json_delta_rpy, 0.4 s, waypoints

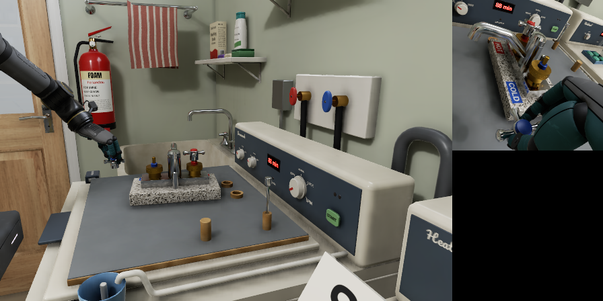R 391 266 96, 26 21 -94, 62 -78 0, 6, tips 13 26 104, 13 53 105, 6 36 54. Base. Camera 414 -615 335, 31 92 -25, 95 -32 0

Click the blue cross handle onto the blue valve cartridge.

{"arm": {"position": {"x": 64.2, "y": -65.5, "z": 53.9}, "rotation": {"roll": 0.0, "pitch": -0.1, "yaw": 0.4}, "grip": 0.00, "thumb": {"thumb_x": 5.1, "thumb_y": 32.6, "thumb_z": -17.4}, "index": {"index_x": 6.8, "index_y": -33.3, "index_z": -19.1}, "middle": {"middle_x": -0.1, "middle_y": 0.0, "middle_z": 0.4}}, "base": {"forward": 0.1, "left": -0.1, "turn_left": 0.0}}
